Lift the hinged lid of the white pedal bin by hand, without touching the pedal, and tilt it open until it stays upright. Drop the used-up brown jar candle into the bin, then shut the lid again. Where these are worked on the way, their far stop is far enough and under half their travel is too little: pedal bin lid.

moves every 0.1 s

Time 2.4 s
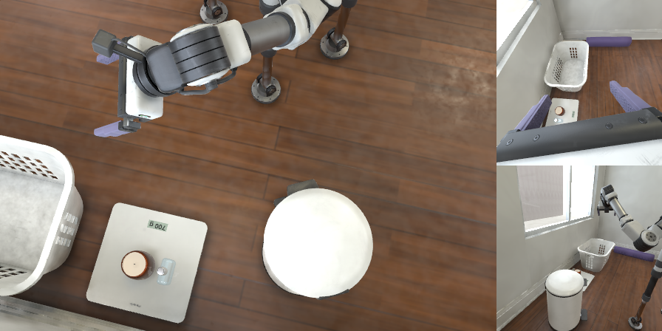C575 R439673329425566505499491600110e527690382

R500500500500500500495
R500501500500499498500
R501502499500497495489
R502503498501495491500
R503504498501493487484
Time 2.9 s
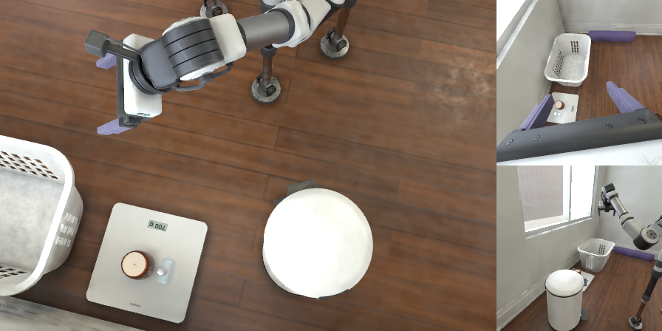C575 R439674328431572502493490599094e528687381

R504506498501491483500
R506508499501490482494
R507509499501490482500
R508511499501490483495
R509513499500490483500
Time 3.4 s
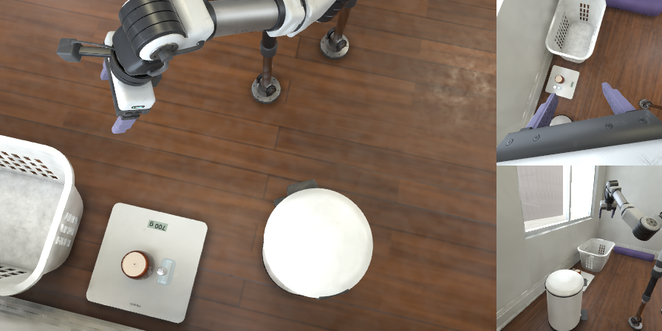C575 R442678328453588494476493597083e531674377

R511514499500490483495e504474495
R513516499500489483500e506469497
R514517500499489483494e509461500
R515520500499489483500e506463499
R517521500499490483495
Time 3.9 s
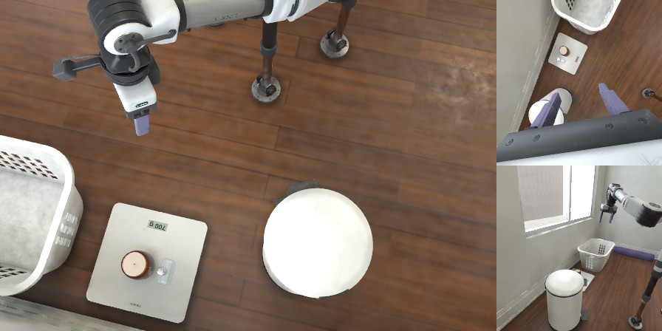C575 R449687327483598487457504590072e534658376

R518523500499490483500e500474497
R520524501498490483500e498467497
R522526501497489483500
R524529501497489483500
R525530500497489483500e495485494
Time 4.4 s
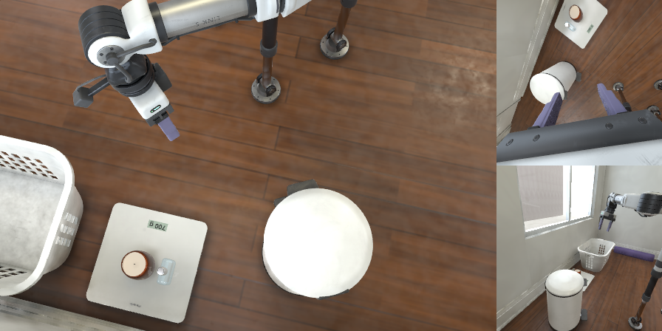C575 R459700327516597484445522581067e533647374

R528532500496490483500e492479493
R530534500495490484500e492486493
R532535500494490484500
R534537499493489484500
R536538498492490485500
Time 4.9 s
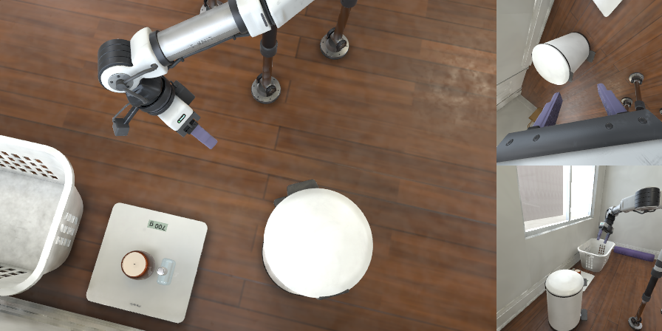C575 R477720327549585481441548565067e529642370

R539539497491490485500
R540540497490491486500
R541540495489492487500
R542539494488492488500
R543537493486492489500e502526503
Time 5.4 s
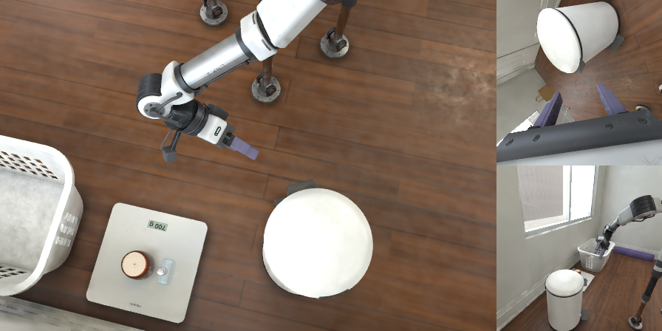C575 R498740324570567475447572544067e527651369

R543537493485493490500e503528505
R541534493485494492500e503526506
R537530492486495494500e501523505
R529522494489496496500
R519514496493498497500
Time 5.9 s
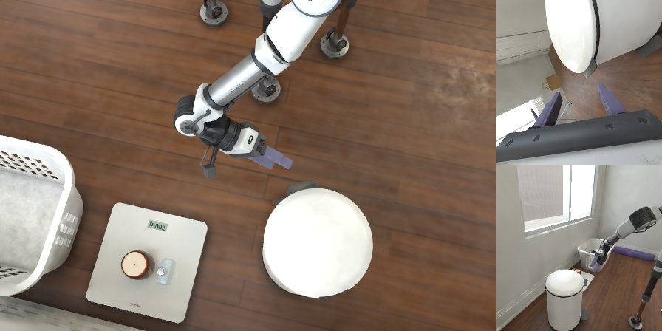C575 R516755321580552469453585521067e528663371

R510508497496499498500
R505505498
hold
R501500500
hold
hold
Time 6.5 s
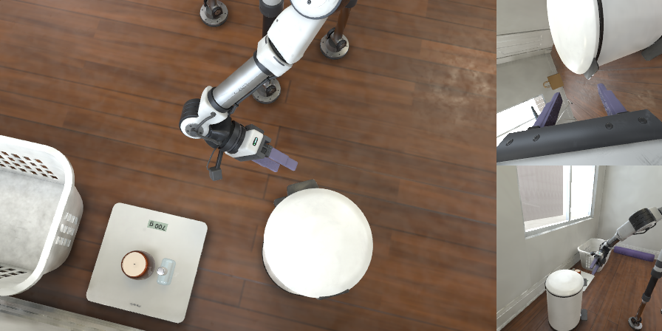C575 R518757320580550468454587519067e528665371

R503509498
R507519496
R513530493
R518535490
R523531488
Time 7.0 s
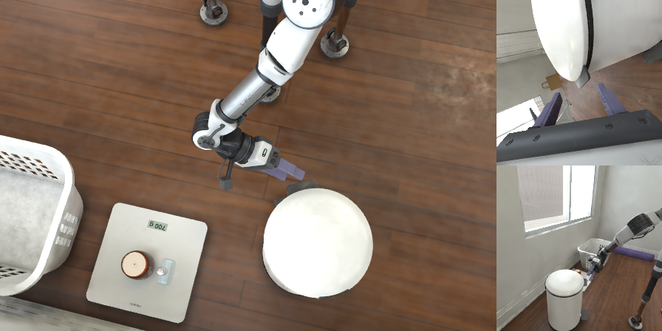C575 R523767317581550468454587519067e526671371

R526520488
R524509490
R517502493
R508493496501501500500
R503484498503502500500e507489503
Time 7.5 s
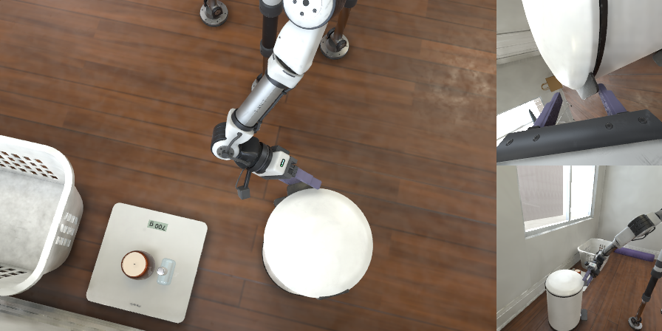C575 R533771313580550468454586520067e526672372

R500475496506504500500e508479501
R500469493510506499500
R501464486512509498500
R501462478513511498500
R502459470513513498497
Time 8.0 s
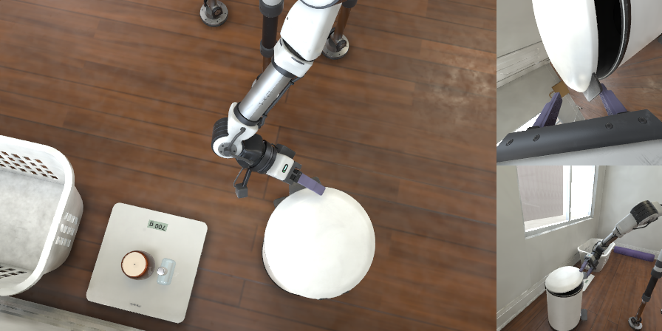C575 R533755307577555467460581543068e529657371

R501457466513515498500
R502456461512516498500
R502456459511516498500e496465499
R503458456510515497500e501478504
R503461455509515498500e499485501
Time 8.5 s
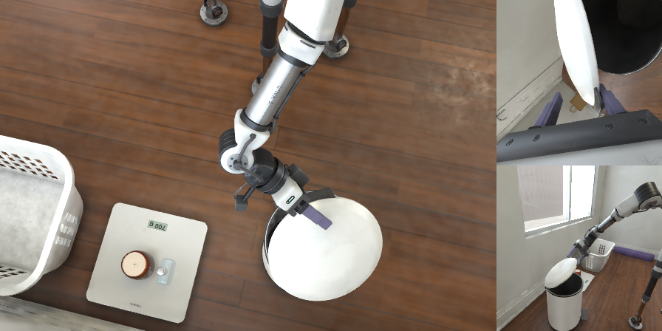C575 R534733287569560459479571567066e528639370

R501465452509515499500e493486495
R498470449508515500500e489490491
R495477446508514501500e490505490
R495484444507514501500e487515485
R499494445507513502500
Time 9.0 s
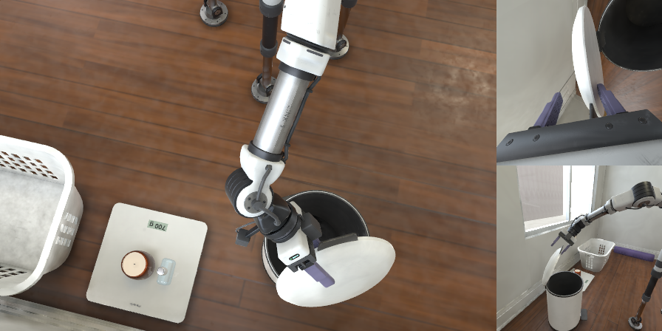C575 R533722263559566453495561579066e523638365

R503500448506513502500
R508506457504511501500
R509508466503509500500
R508508476503507500500
R506506483502505499500
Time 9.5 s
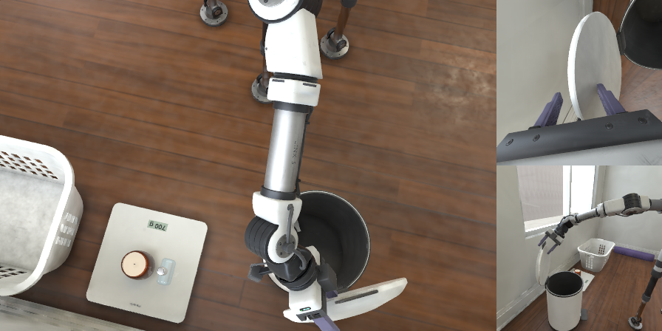C575 R536724242549571449509554584065e512649357

R503504492
hold
hold
R501500500
hold
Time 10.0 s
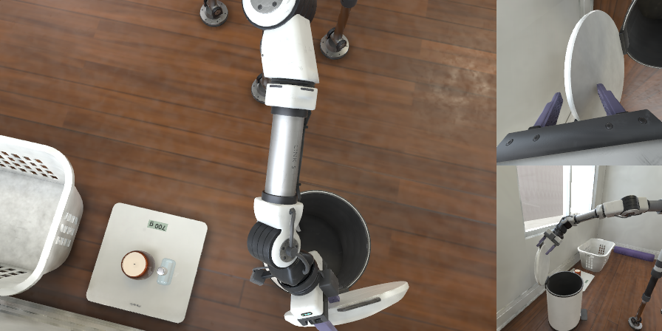C575 R536724240549571449510554584065e510652356

hold
R495493505
R489485511500501500512
R480477517
R472477522502502500523
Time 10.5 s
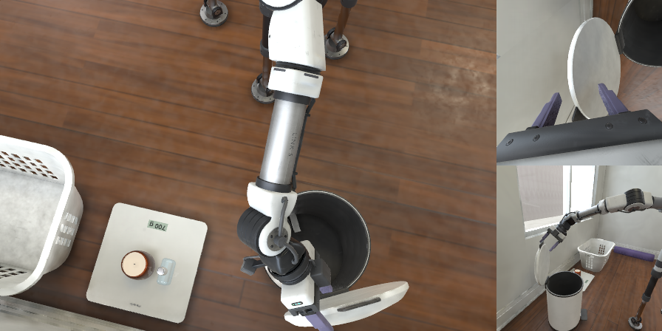C575 R530718245548571448511554583077e515645358

R462486521504504499500
R456500518505506499515
R450514513506508498500
R449520512507509498510
R447523511508510498500
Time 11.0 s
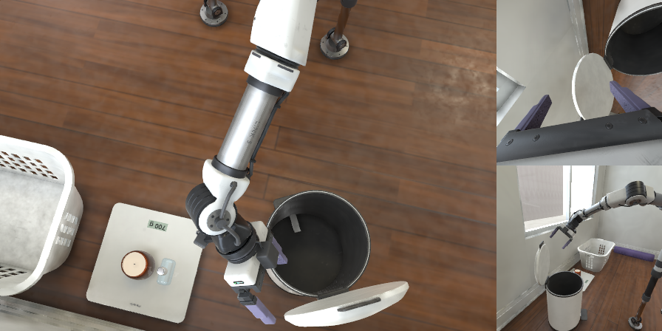C575 R510720253544574449522546586110e514637359

R448524511508510498500
R448524510508510498500
R448523511508510498500
R449523511507510498500
R449523511507510498500
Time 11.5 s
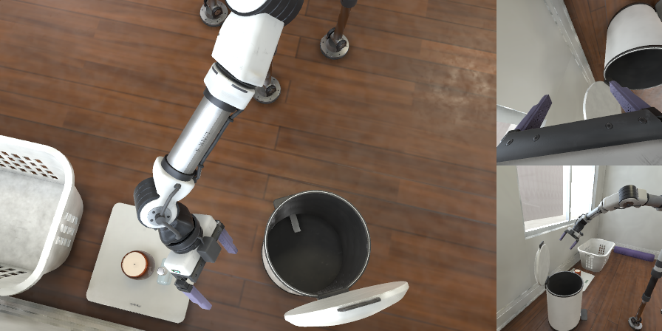C575 R481733260538579452541532585110e504640353

R449524511508509498500
R449523511508509498500
R448523511507510498500
R449523511507510498500
R449523511507510498500
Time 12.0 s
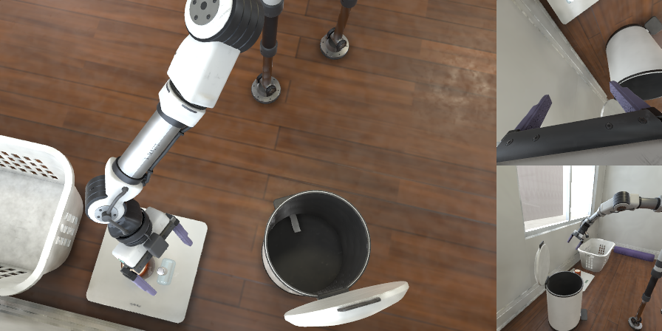C575 R455745265534584457556519581110e490647347

R449523511507510498500
R448523512507510498500
R449522512508510498500
R449523512508509498500
R450522511507509498500
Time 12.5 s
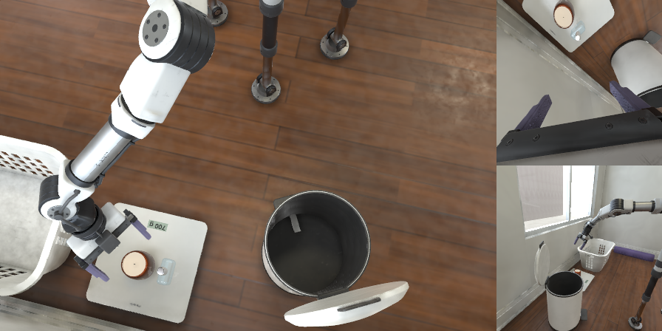C575 R429756272530588463569507572110e472656344

R454521510506509498500
R461517509505508499500
R472512506504506499500
R481508504503504499500
R491504502
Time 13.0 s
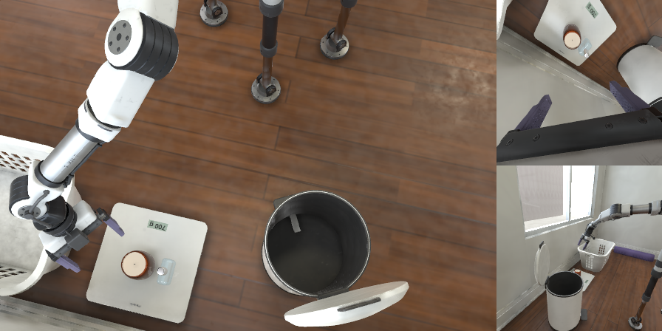C575 R414763275528590466577500564110e457664345

hold
R500500500
hold
hold
R500502500e503505500
R500507500e503508501
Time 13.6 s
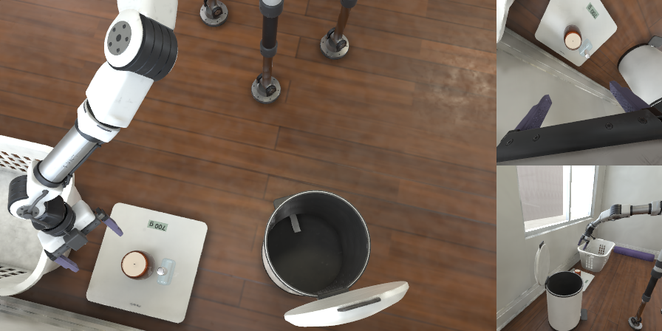C575 R413764275528590466577500564110e457665345

R500513500e502514500
R500517500e500517500
R500523500e500522500
R500526500e499525501
R500529500e498527501
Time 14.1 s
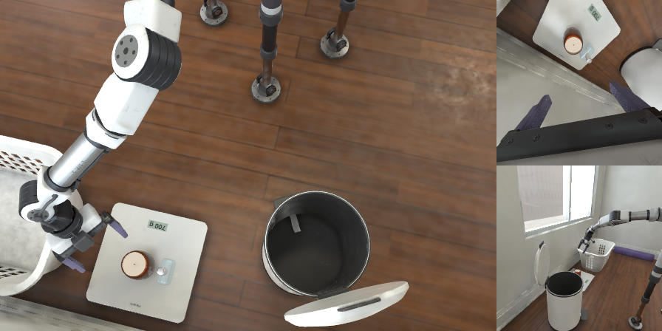C575 R413773275528590466577500564110e457675345

R500527500e499526501
R500523500e500523500
R500522500e501522500
R500523500e501523500
R500524500e501524500
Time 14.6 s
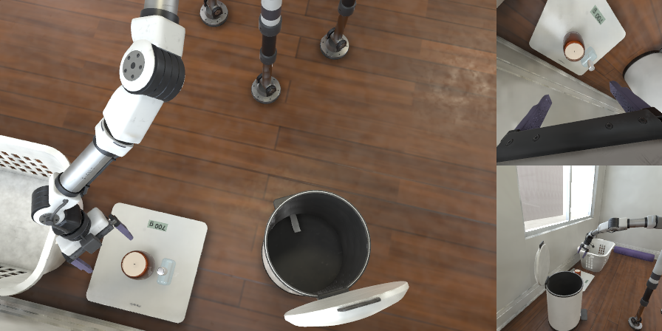C575 R413787275528590466577500564110e456687345

R500524500e501523500
R500523500e501523500
R500525500e500525500
R500525500e500525500
R500524500e500524500
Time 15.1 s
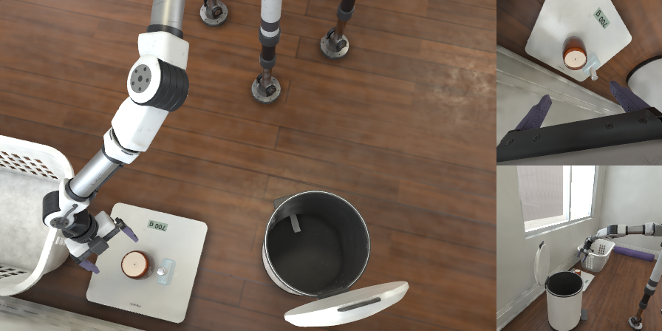C575 R413800275528590466577500564110e456700345

R500523500e500523500
R500523500e500522500
R500523500e500523500
R500523500e501523500
R500523500e501523500
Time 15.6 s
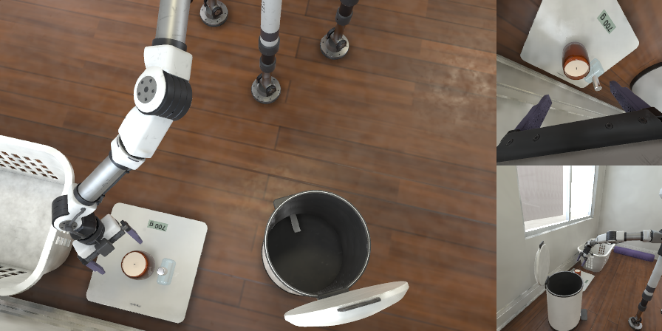C575 R413812275528590466577500564110e456712345

R500524500e501523500
R500521500e501522500
R500517500e502519499
R500512500e502514499
R500507500
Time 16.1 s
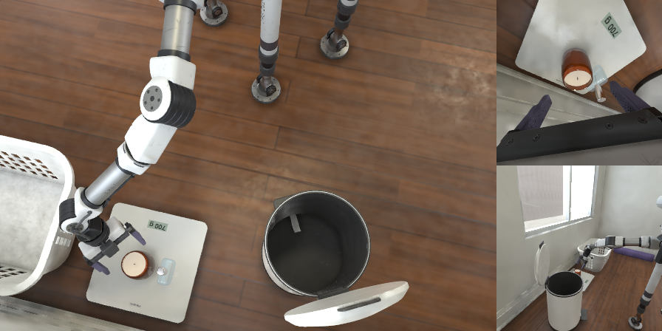C575 R413820275528590466577500564110e457722345

hold
hold
hold
hold
R500501500
R501505499500501500500
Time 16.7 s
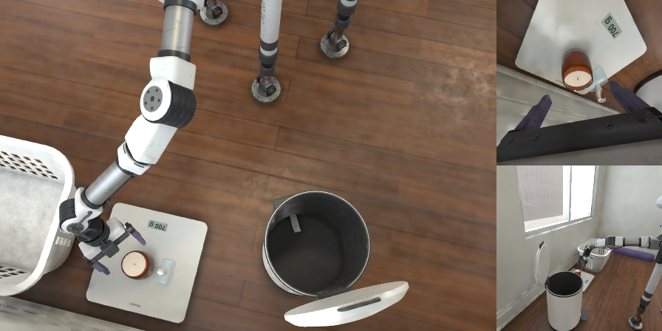C575 R413821275528590466577500564110e457722345

R502511496500502500500
R504521493500503500493
R506530491500504500500
R507536490500504500492
R507535491499503500500
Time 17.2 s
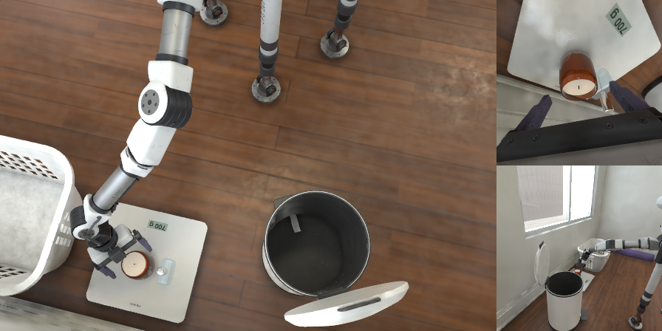C575 R416832272527590465580499560102e453731347

R505532493499502501500
R504530493
R503525495
R503519496
R502511497
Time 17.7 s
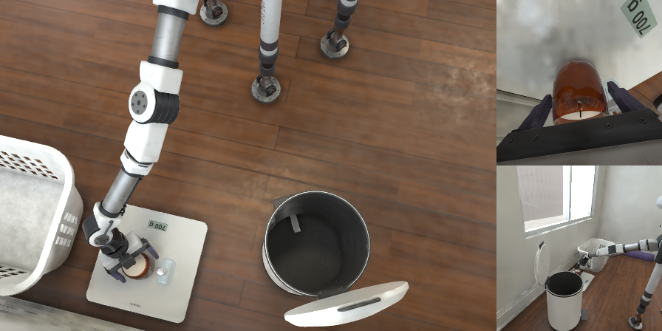C575 R418846269525590464581501558102e444745354

hold
hold
hold
R500500501500500499460
R500500500500500499460
